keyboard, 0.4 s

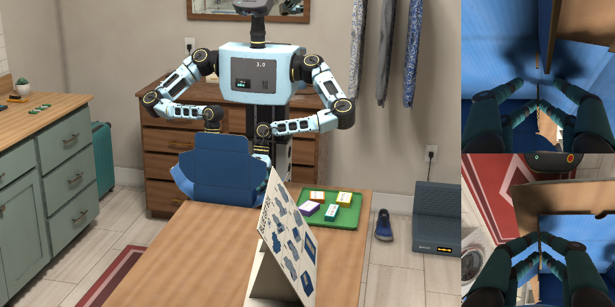R -93 922 2233, -7 98 -20, 95 1 -30, 0, tips 18 -4 130, 19 8 130, -19 9 130, -19 -3 130. L 89 940 2066, -11 93 -35, 95 0 -31, 44, tips 18 30 131, 19 -30 131, -19 -7 127, -19 7 127. Base. Camera 1842, 0 36 93, 100 1 0

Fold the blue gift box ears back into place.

R> a9 r5 s28 i23 l7 thumb 0 2 -2 index 0 -3 -5 middle 0 -3 -4 ring 0 2 -4
